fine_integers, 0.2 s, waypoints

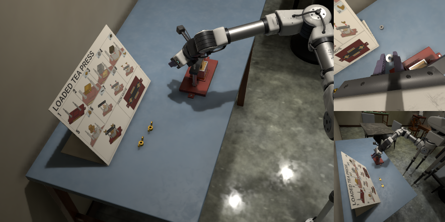R 869 -98 123, 63 -10 -77, -16 -99 -1, 21. Base. Camera 315 787 1127, 35 -51 -78, -86 -51 -6
86875,-9771,12295,29013,-2442,10398,2074,0,0,0

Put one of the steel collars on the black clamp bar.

84700,-15409,14496,29023,-2444,10374,0,0,1,1
